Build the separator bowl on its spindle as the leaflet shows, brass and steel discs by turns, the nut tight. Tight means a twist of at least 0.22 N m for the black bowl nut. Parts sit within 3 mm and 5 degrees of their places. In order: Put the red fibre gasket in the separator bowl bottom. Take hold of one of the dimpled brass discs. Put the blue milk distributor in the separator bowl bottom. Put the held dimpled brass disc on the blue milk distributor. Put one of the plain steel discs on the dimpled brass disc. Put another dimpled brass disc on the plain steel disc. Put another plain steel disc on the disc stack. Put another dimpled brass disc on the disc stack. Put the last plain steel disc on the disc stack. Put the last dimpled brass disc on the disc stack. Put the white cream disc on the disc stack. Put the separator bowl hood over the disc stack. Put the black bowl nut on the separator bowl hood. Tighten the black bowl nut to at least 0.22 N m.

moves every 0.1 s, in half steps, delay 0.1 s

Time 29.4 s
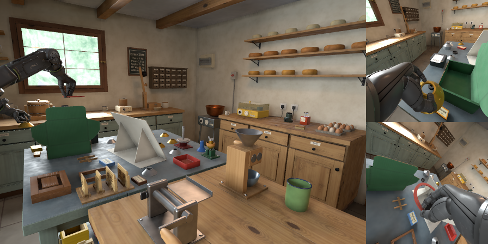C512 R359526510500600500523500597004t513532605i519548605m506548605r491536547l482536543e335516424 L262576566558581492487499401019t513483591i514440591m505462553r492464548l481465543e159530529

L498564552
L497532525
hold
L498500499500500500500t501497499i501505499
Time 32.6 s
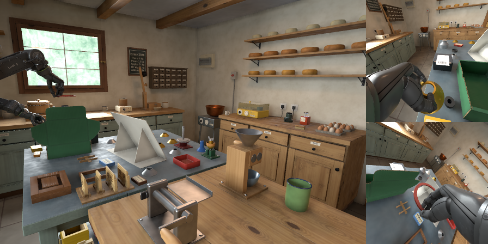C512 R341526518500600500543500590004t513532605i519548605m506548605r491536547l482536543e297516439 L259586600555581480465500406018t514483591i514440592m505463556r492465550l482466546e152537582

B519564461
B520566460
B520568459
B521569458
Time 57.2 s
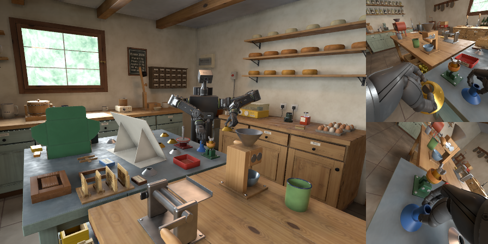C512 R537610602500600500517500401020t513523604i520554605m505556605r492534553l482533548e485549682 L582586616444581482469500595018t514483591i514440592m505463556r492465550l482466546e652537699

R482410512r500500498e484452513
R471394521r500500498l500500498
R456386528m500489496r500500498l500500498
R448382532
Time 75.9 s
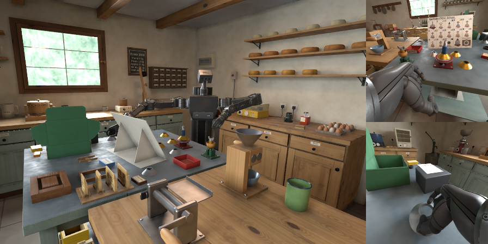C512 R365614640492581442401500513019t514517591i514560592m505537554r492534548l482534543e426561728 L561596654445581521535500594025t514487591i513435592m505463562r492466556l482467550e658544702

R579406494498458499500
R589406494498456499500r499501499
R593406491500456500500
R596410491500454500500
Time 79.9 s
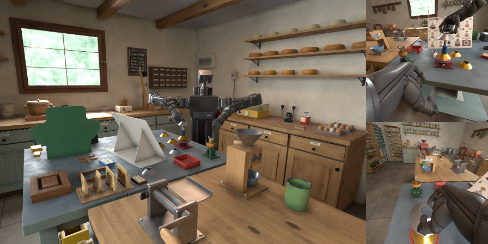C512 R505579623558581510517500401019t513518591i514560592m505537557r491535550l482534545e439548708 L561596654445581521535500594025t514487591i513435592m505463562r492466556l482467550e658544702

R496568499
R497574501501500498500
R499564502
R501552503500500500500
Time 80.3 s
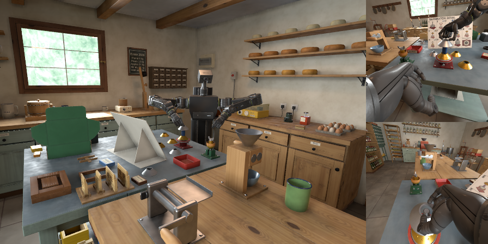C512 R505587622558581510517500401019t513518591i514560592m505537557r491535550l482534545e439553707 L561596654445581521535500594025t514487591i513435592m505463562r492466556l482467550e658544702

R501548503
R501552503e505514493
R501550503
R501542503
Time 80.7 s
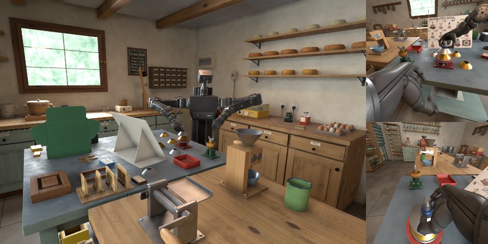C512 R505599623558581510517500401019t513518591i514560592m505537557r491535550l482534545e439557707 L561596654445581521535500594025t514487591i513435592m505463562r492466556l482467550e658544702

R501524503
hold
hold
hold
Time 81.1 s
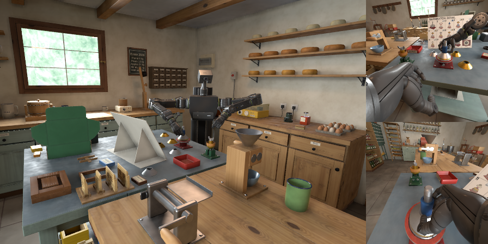C512 R504605623558581510517500401019t513518591i514560592m505537557r491535550l482534545e439558706 L561596654445581521535500594025t514487591i513435592m505463562r492466556l482467550e658544702

Rt500501499i500497499
Ri500499500
Rt500499500i500501500
Rt500498500
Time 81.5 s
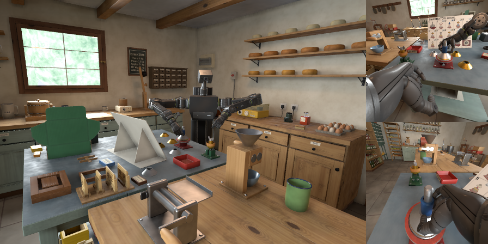C512 R504605623558581510517500401019t513518591i514560592m505537557r491535550l482534545e439558706 L561596654445581521535500594025t514487591i513435592m505463562r492466556l482467550e658544702

Rt500497501i500502500
Rt500497500i500503500
Ri499504500
Rt500498500m500500501r500500501l500500501
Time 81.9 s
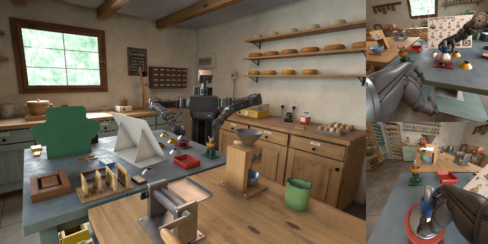C512 R504605623558581510517500401022t513515591i514562592m505537557r491535550l482534545e439558706 L561596654445581521535500594025t514487591i513435592m505463562r492466556l482467550e658544702

R501494503t500499500m500500503r500500502 L495500504
R501464503l500500501 L463506516500504500500
R502430501l500500501 L425510531500508500500
R500406500 L397514543500510500500
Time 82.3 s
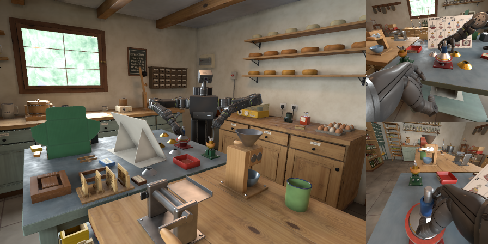C512 R504603623558581510517500401025t513513591i513565592m505537559r491535552l482534546e439558707 L559596655445581521536500593025t514487591i513435592m505463562r492466556l482467550e657544701

R499396502500502500500 L389514548499510502500
R486398503500510500500m500500501r500500501l500500501e496454512 L389516548499512502500e419516437
R469406506500522500500i500500499m500500502r500499502 L389516548499512502500e417516440
R438434508500532500500r500499503l500500501 L389516548500512500500e408518444
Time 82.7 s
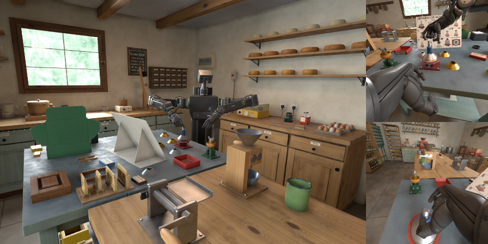C512 R504586622558581509515500401025t513513591i513565592m505537560r491535552l482534547e439551708 L541599662447581525542500591025t514487591i513435592m505463562r492466556l482467550e645546691

R410464511500540500500m500500502r500500502l500500501 L389516548499510502500e404526449
R391484510500544500500r500500501 L388516547499510502500
R384492510500546500500 L388516547499510502500
R384494510500546500500l501500501 L389514548499512502500
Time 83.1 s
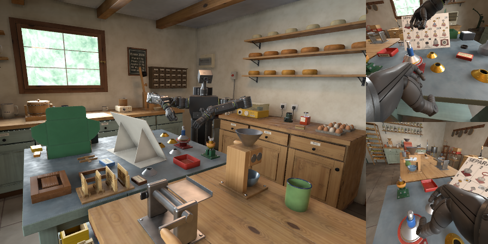C512 R492578623559581498496500400025t513513591i513565591m505537562r491534555l481534548e433547717 L524602670449581528547500588025t514487591i513435592m505463562r492466556l482467550e629549681

R384496510500546500500 L391514546499512502500e393524475
R387496509500546500500 L391516546500510500500e390520483
R387496509501546503500l500499501e480506542 L391516546500510500500e388520491
R387496509501546503500e484506537 L391516546499510502500e387520498
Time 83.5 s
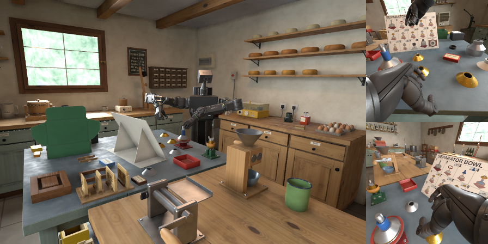C512 R469577624556580479465500406025t513513591i513565591m505537562r491534555l482534549e428549727 L502605679451581532554500584025t514487591i513435592m505463562r492466556l482467550e609554677

R387494509501546503500e487504533 L391514546499510502500e388534503
R387496509499546502500e491504516 L391516546499512502500e396562511
R392496508500544500500e492508522 L391516546499512502500e399586520
R425496507500530500500 L391514546499510502500e402596530
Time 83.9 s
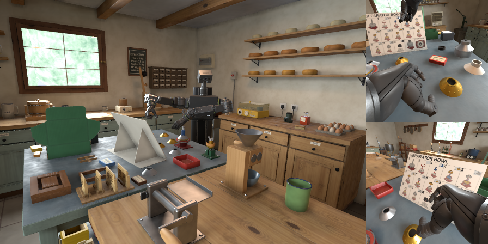C512 R448576625548581465440500420025t513513591i513565591m505537562r491534555l482533550e425550734 L482608687453581535560499580025t514487591i513435592m505463562r492466556l482467550e590559677

R465498505502516501500 L397514543499510502500e405592539
L431510530e434566532
R502496501 L467504516e468536519
hold
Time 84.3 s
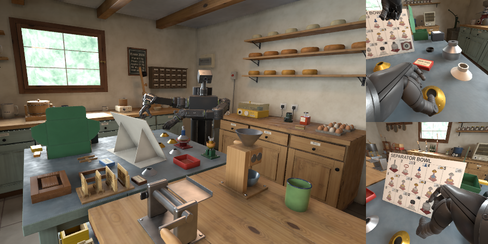C512 R438576626543580459430501429025t513513591i513565591m505537562r491534555l482533550e424550735 L465611694456581538565500576025t514487591i513435592m505463562r492466556l482467550e574574683

hold
hold
L502500501
hold
L503500499
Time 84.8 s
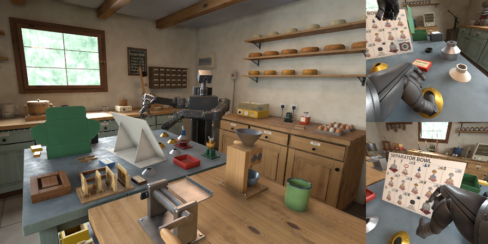C512 R438576626542581459430501429025t513513591i513565591m505537562r491534555l482533550e424550735 L463611695455581538565500576025t514487591i513435592m505463562r492466556l482467550e573576683

R505498503 L503500499
hold
L502500501
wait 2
L501524503e496532509
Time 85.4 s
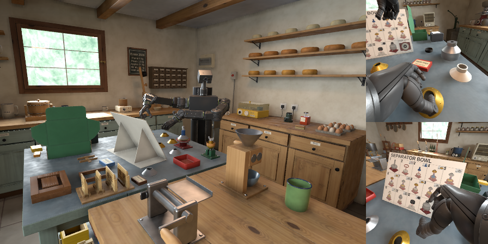C512 R438576626542581459430501429025t513513591i513565591m505537562r491534555l482533550e424550735 L463611695455581538565500576025t514487591i513435592m505463562r492466556l482467550e573576683

L499548502e496556517
L498556503e496560519
L501546503e496546517
L502526504e498528511
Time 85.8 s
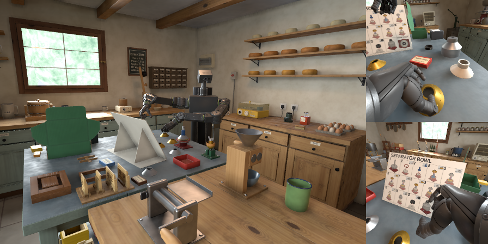C512 R438576626542581459430501429025t513513591i513565591m505537562r491534555l482533550e424550735 L462618695455581538565500576025t514487591i513435592m505463562r492466556l482467550e573583685

hold
hold
L502498501
hold
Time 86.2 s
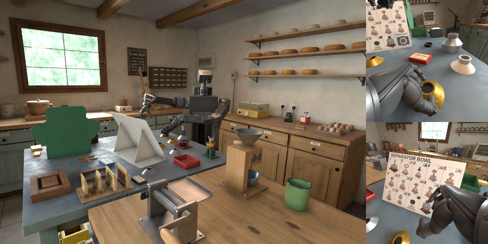C512 R438576626542581459430501429025t513513591i513565591m505537562r491534555l482533550e424550735 L462621695455581538565500576025t514487591i513435592m505463562r492466556l482467550e573586687

hold
hold
hold
L502496501
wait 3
Lt500497500i500503500
Lt500495500i500505500
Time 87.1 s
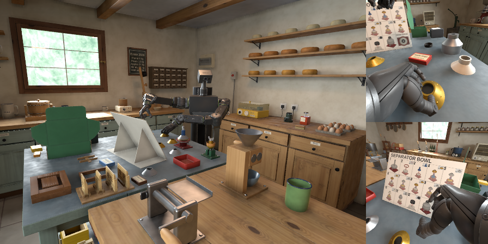C512 R438576626542581459430501429025t513513591i513565591m505537562r491534555l482533550e424550735 L462621695455581538565500576024t514487591i513435592m505463562r492466556l482467550e573586687

hold
Li501505500
Li501505500
Lt500502499i500502499
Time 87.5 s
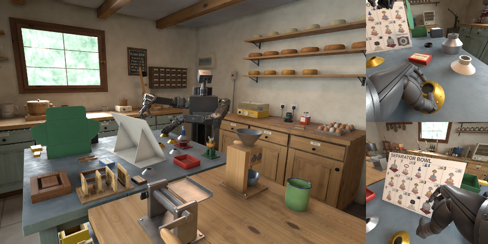C512 R438576626542581459430501429025t513513591i513565591m505537562r491534555l482533550e424550735 L462621695455581538565500576018t514483591i514440592m505463562r492466556l482467550e573586687

Lt500498499i500503498m500500499r500500499l500500499
Lt500496499i500504498m500500497r500500497l500500498
hold
Lt500495498i501506498m500500497l501500498
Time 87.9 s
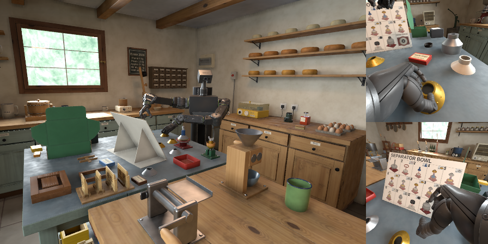C512 R438576626542581459430501429025t513513591i513565591m505537562r491534555l482533550e424550735 L462621695455581538565500576018t514483591i514441592m505463560r492466554l482467549e573586687

Li501507498m500500497r500500498l501500498
Lr500500498
Lm500500497r500500498l500500498
hold
Lm500500498r499500498l500500498
L503488502
L503476499m500499498r500500498l500499498
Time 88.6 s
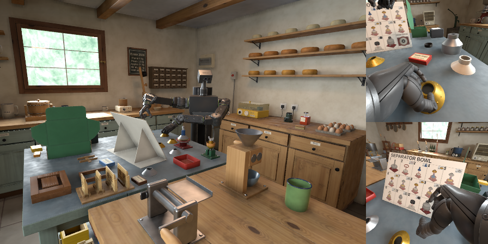C512 R438576626542581459430501429025t513513591i513565591m505537562r491534555l482533550e424550735 L462621695455581538565500576018t514483591i514441592m505463555r492467550l483467545e573586687

L504462498501498498500
L505452493501496498500
L513440470500492500500r500499499l500499499
L521434444500490500500e518458481
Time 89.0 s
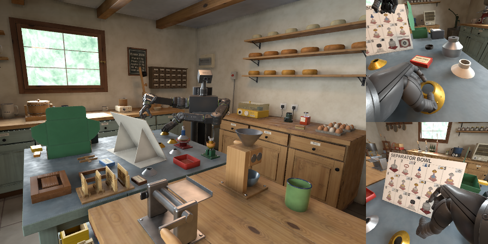C512 R438576626542581459430501429025t513513591i513565591m505537562r491534555l482533550e424550735 L463615694455581538564500577018t514482591i514440592m505462553r492467548l482466544e573584686

L530432418500490500500e528434473
L534434405500488500500e530432474
L535436396499488502500r499499499l500499500e530426477
L535438396499488502500e529432483
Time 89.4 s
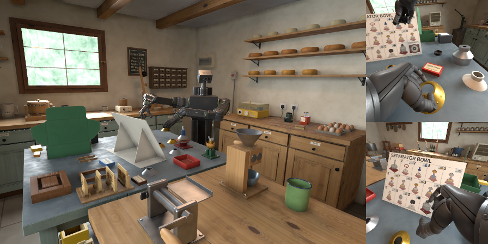C512 R438576626542581459430501429025t513513591i513565591m505537562r491534555l482533550e424550735 L467604681453581535559499581018t514482591i514440592m505462553r492466548l482466543e577574681

L535438396500488500500e522442489
L537438397500488500500e517456492
Re501500498 L537438397500486500500e513452495
L538438395499486502500e507454497
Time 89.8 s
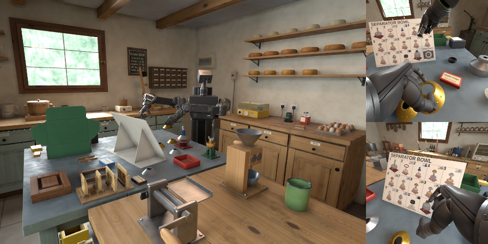C512 R438576626542581459430501429025t513513591i513565591m505537562r491534555l482533550e424550735 L472594662451581532553499585018t514482591i514440592m505462553r491465547l482465543e582563679

L538438395499486502500
L539440398500488500500e492466504
L545444400498488499500e489466505
L553448403497488501500e493472503
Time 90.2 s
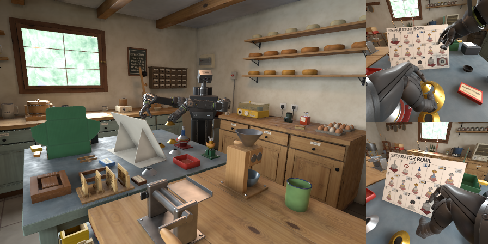C512 R438576626542581459430501429025t513513591i513565591m505537562r491534555l482533550e424550736 L478583643448581528546499589018t514482591i514440592m505462553r491465547l482465543e583556679

L570462412497486501500e518486498
L589480428499486502500e546496490
L604502451500488500500e575504486
L605518471500488500500
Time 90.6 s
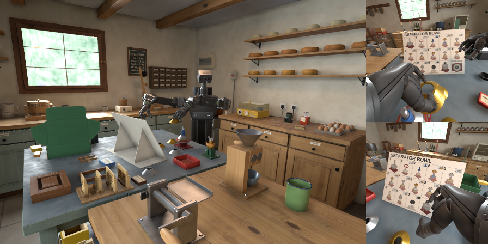C512 R438576626542581459430501429025t513513591i513565591m505537562r491534555l482533550e424550736 L489576627446581523540500592018t514482591i514440592m505462553r491465547l482465543e586552678

L576518489
hold
hold
L502500504
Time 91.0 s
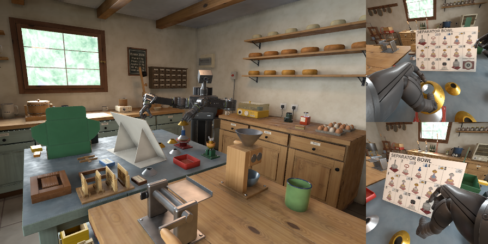C512 R439576626542581459430501429025t513513591i513565591m505537562r491534555l482533550e424550736 L503579622445581520535500594018t514482591i514440592m505462553r491465547l482465543e599554676

hold
hold
hold
hold
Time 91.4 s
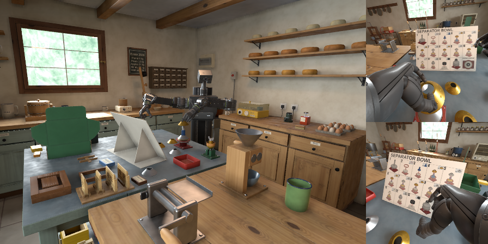C512 R438576626542581459430501429025t513513591i513565591m505537562r491534555l482533550e424550736 L503579622445581520535500594018t514482591i514440592m505462553r491465547l482465543e599554676

L502526501
L503556502
L503578502
L503582502
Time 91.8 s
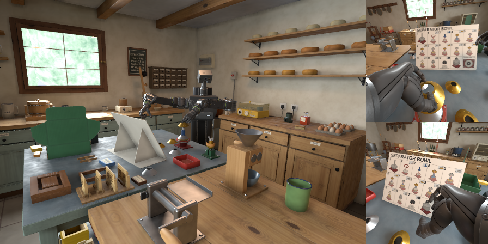C512 R438576626542581459430501429025t513513591i513565591m505537562r491534555l482533550e424550736 L503581622445581521535500594018t514482591i514440592m505462553r491465547l482465543e599556676

L502574504
L502564504e497534501
L502556504e499524502
L503548502t499496499r500499500
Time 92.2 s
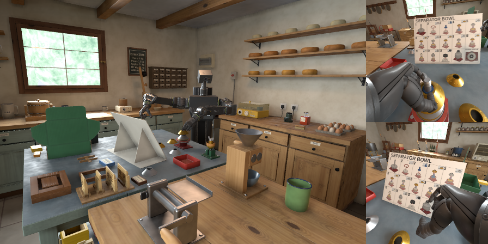C512 R438576626542581459430501429025t513513591i513565591m505537562r491534555l482533550e424550736 L503597622445581521535500594018t514482591i514440592m505462553r491465547l482465543e600563676

L502530501
hold
L502502504
hold
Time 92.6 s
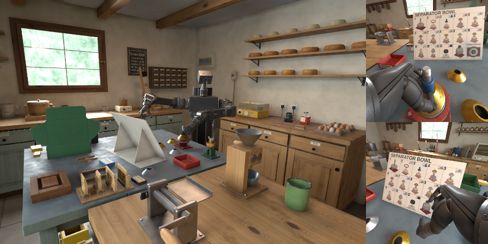C512 R438576626542581459430501429025t513513591i513565591m505537562r491534555l482533550e424551735 L503603622445581521535500594018t514483591i514441592m505462553r491464547l482465543e600566676

hold
Lt500496499i501506498
Lt500499499i500502499
Lt500501500i500499500
Lt500502500i500498500
Lt500503500i500497500
Lt499504500i499494500m500501503r500501502l500501501
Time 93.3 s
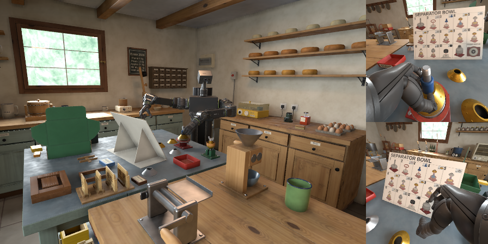C512 R438576626542581459430501429025t513513591i513565591m505537562r491534555l482533550e424551735 L503604622445581521535500594019t514483591i514440592m505462553r491464547l482465543e600566676

Lm500501506r500502505l500502504
Lt500501499i500497499m500501506r500500504l500501503
R506500499 L502490501m500500505r500500503l501501504
R531516480499494502500 L502452501m500500504r500500502l501501503
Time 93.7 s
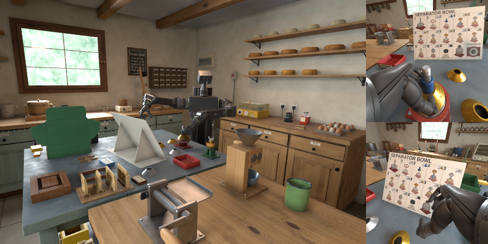C512 R438576626542581459430501429025t513513591i513565591m505537562r491534555l482533550e424551735 L503604622445581521535500594025t513487591i513435592m505463557r491466550l482466545e600566676

R559536460499486502500 L502410501
R581550446500482500500 L505380503r500500502
R589554442500480500500 L515374503l500500501e505440503
R589554442498480499500 L548398501r500500502l500500501e535452505
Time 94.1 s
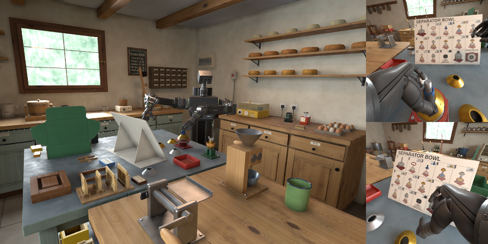C512 R446581620544581462435500424025t513513591i513565591m505537562r491534555l482533550e427550729 L503591622445581520535500594025t513487590i514434591m505463562r492466553l482467549e600560676

R590554443498480499500 L584430497500498500500l500500501e569470506
R590554440498480499500 L617464493e594490509
R590554440500482500500 L631484493502498501500e605504514
R590554440499482502500 L637498492502498501500e602514517
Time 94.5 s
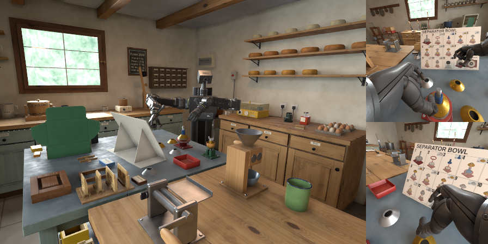C512 R461591609549581468445501417025t513513591i513565591m505537562r491534555l482533550e433550716 L515577621445581519533500594025t513487590i514434591m505463562r492466555l482467550e610553677

R589554442499482502500 L635502494e601512526
R589554442497480501500 L634504493500498500500e595516531
R589556442498480499500e574542425 L634508493500498500500
R588556439498480499500e584548424 L634514493
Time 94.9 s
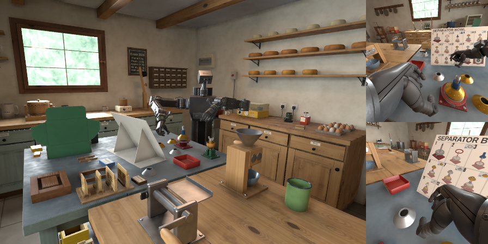C512 R477601598552581474455501411025t513513591i513565591m505537562r491534555l482533550e443554703 L538577619444581519532500595025t513487590i514434591m505463562r492466555l482467550e629555681

R583552443498482499500 L631520493501498498500
R561536462 L628526494
R531518483 L625528494501498498500
L623532495500498500500
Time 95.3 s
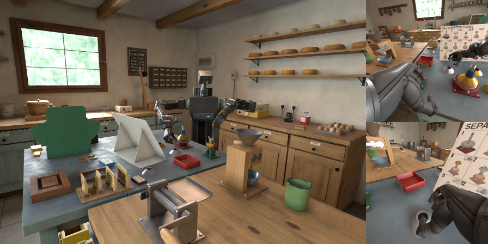C512 R491610588556581480465501406025t513513591i513565591m505537562r491534555l482533550e456562692 L561580617444581518531500595025t513487590i514434591m505463562r492466555l482467550e643559687

L614534496500498500500
L579526498
hold
L510504500
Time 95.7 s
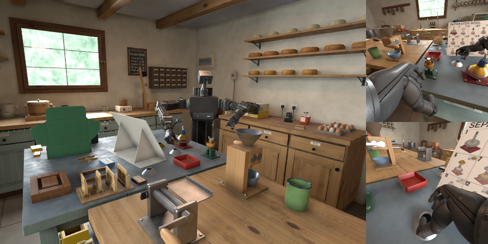C512 R492611588556581480465500406025t513513591i513565591m505537562r491534555l482533550e457562691 L581585616443581517529500596025t513487590i514434591m505463562r492466555l482467550e652564694

hold
hold
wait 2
L498498503
R498496503
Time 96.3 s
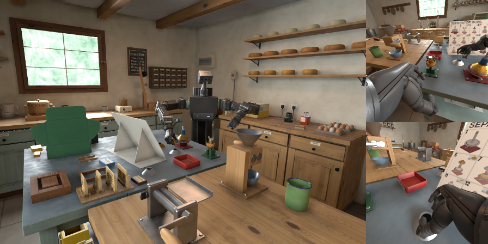C512 R492611588556581479465500406025t513513591i513565591m505537562r491534555l482533550e457562691 L582586616444581517529500596025t513487590i514434591m505463562r492466555l482467550e652564694

hold
hold
hold
R502518501
R502536501501498503500
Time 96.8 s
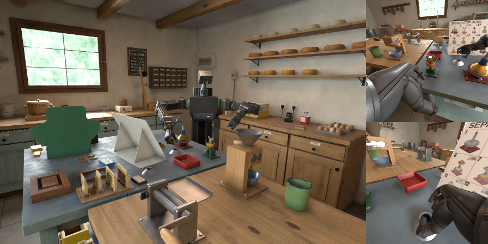C512 R492611588556581479465500406025t513513591i513565591m505537562r491534555l482533550e457562691 L582586616444581517529500596025t513487590i514434591m505463562r492466555l482467550e652564694

R502544501
R503540502
R502532504
R501524503
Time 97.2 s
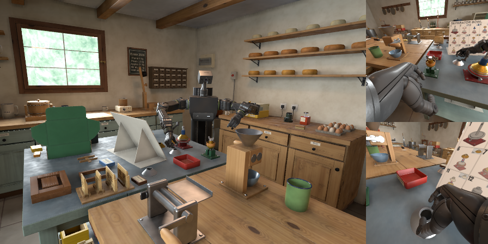C512 R492618587555581480466500406025t513513591i513565591m505537562r491534555l482533550e459566690 L582586616444581517529500596025t513487590i514434591m505463562r492466555l482467550e652564694

R499514504
hold
hold
hold
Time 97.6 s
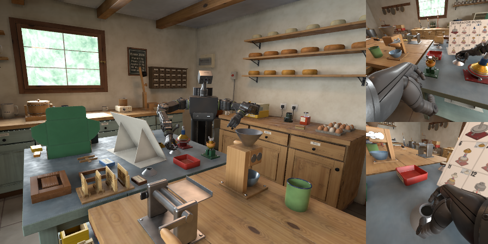C512 R492621587555581480466500406025t513513591i513565591m505537562r491534555l482533550e459568690 L582586616444581517529500596025t513487590i514434591m505463562r492466555l482467550e652564694

R501498503t500502500i500497500
Rt501504500i501495500
Rt501504500
Rt501503500i501495500
Rt500502500i500495500
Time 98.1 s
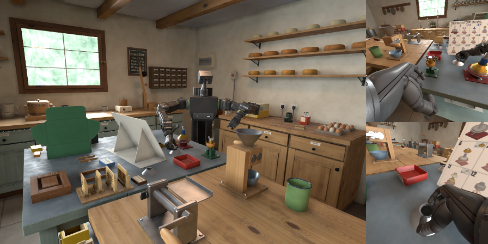C512 R492621587555581480466500406021t513516591i514562591m505537562r491534555l482533550e459568690 L582586616444581517529500596025t513487590i514434591m505463562r492466555l482467550e652564694

Rt500498500i500499500
Rt499502499i500497499m500500498r500500499l501500499
Rt500503499m500500497r500500497l501500498
Rt500505499i501495499
